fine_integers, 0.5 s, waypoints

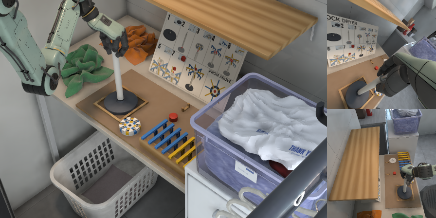R 474 267 283, -1 1 -100, 74 -67 -1, 19, tips 17 36 149, 31 76 150, 7 72 149, -14 51 67. Camera 22 -1264 1437, 28 68 -68, 91 -41 -3
47407,26735,28293,-28612,-12782,74,1915,1696,3575,14881,3068,7567,14966,730,7233,14909,-1362,5125,6714

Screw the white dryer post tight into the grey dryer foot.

47571,26802,28338,-28622,-12813,39,2606,1988,3259,14790,3071,7943,14967,729,7764,14911,-1360,5129,6705
